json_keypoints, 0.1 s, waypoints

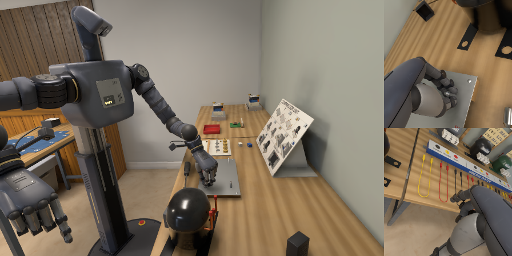R 431 -480 229, 0 0 -100, 100 0 0, 72, tips 15 -12 123, 15 105 124, 6 43 74, -10 40 66, -22 39 60. L 531 32 40, 0 0 -100, -92 40 0, 2, tips 15 -38 124, 24 -54 126, 7 -57 125, -10 -41 61, -21 -40 55. Base. Camera 873 -628 538, -48 82 -32, 88 48 -8
{"right": {"points": [430.9, -480.5, 349.5, 385.3, -480.4, 229.4, 477.0, -480.4, 229.5], "thumb": [15.1, -12.3, 123.0], "index": [15.4, 105.3, 123.8], "middle": [5.9, 43.5, 74.0], "ring": [-10.3, 40.1, 66.5], "little": [-21.6, 39.0, 60.2]}, "left": {"points": [531.1, 32.3, 160.0, 520.9, 36.6, 40.0, 541.3, 27.7, 40.0], "thumb": [15.3, -38.2, 124.4], "index": [23.8, -54.2, 125.5], "middle": [6.5, -56.5, 125.1], "ring": [-9.6, -40.9, 60.6], "little": [-21.3, -40.3, 54.7]}, "base": [0.0, 0.0, 0.000]}

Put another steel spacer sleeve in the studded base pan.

{"right": {"points": [431.1, -480.6, 349.7, 385.6, -480.9, 229.6, 477.5, -480.7, 229.9], "thumb": [14.9, -12.0, 123.1], "index": [15.8, 105.6, 124.2], "middle": [5.9, 43.5, 73.9], "ring": [-10.4, 40.1, 67.1], "little": [-21.4, 39.0, 60.0]}, "left": {"points": [531.2, 32.5, 160.6, 518.5, 38.4, 40.5, 544.6, 27.1, 40.6], "thumb": [15.0, -34.2, 124.5], "index": [23.9, -58.2, 125.6], "middle": [6.5, -60.6, 125.2], "ring": [-9.7, -40.9, 60.9], "little": [-21.1, -40.3, 55.2]}}
